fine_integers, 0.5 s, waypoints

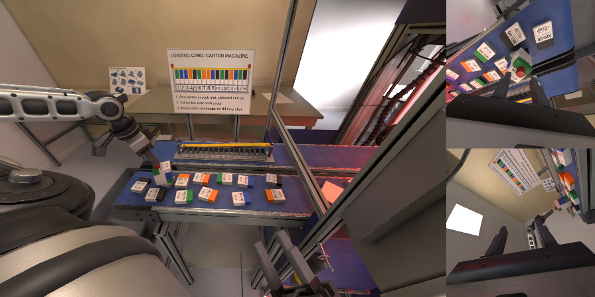R 252 43 1054, 47 84 26, -24 40 -88, 57. L 274 467 1034, 25 -4 -97, 15 99 0, 40. Base. Head 36 38. Camera 110 51 1372, 64 46 -61, 59 -81 0
25233,4338,105445,-11735,5866,-756,5703,27392,46739,103378,2242,28764,-275,3960,0,0,0,6280,6622

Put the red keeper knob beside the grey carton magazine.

25232,4340,105450,-11734,5863,-757,5703,27654,46714,100889,2231,28756,-271,3960,-21,0,-1,6263,6622
